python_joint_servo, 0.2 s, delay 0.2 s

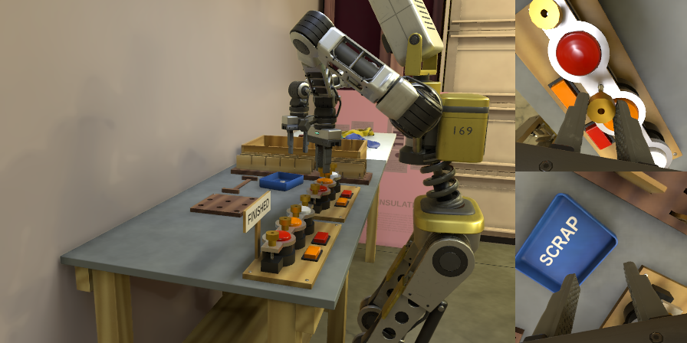R joints 115 53 -118 108 -78 79 101, 425 -247 127, 0 0 -100, -78 -63 0, 46. L joints 128 4 -119 117 -61 54 137, 296 -15 119, 0 0 -100, 70 -72 0, 26. Torso joints 410. Base. Camera 65 1339 417, 30 -93 -22, -95 -31 0
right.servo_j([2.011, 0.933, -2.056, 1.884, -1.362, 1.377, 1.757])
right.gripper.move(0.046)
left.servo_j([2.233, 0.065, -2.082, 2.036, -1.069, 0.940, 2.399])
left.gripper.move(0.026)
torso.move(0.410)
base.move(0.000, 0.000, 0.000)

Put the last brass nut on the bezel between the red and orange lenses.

left.servo_j([2.224, 0.059, -2.090, 2.032, -1.078, 0.931, 2.401])
left.gripper.move(0.022)
